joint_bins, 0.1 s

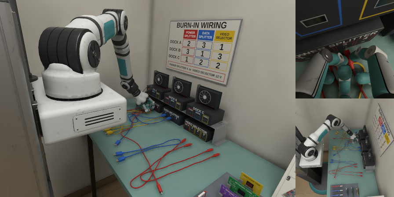R joints -47 69 81 -76 36 -85, 614 379 815, 62 -19 -77, -76 -38 -52, 18, tips 0 -3 138, 19 2 141, 16 22 108, 12 -17 93, -25 -8 108. Torso joints 780. Base. Camera -40 -470 1305, 55 75 -36, 82 -58 6

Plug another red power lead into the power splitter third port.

127 128 129 128 128 130 29 128 128 128 128 128 128 128 128 128 128 128 128 128 128 128 128 128 128 128
